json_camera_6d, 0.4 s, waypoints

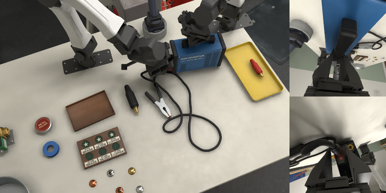R 65 -107 1108, 69 11 71, -16 -94 31, 42. L 163 -190 1025, -49 45 74, 16 89 -43, 20. Camera 971, -6 -46 -89
{"right": {"position": [0.065, -0.107, 1.108], "rotation": [-0.703, 0.327, 0.631, -0.161, -0.938, 0.308], "gripper": 0.042}, "left": {"position": [0.163, -0.190, 1.025], "rotation": [0.856, 0.098, 0.508, 0.156, 0.887, -0.434], "gripper": 0.020}}

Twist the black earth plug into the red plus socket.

{"right": {"position": [0.063, -0.105, 1.108], "rotation": [-0.638, 0.654, 0.408, -0.127, -0.611, 0.781], "gripper": 0.042}, "left": {"position": [0.163, -0.190, 1.025], "rotation": [0.856, 0.098, 0.508, 0.156, 0.887, -0.434], "gripper": 0.010}}
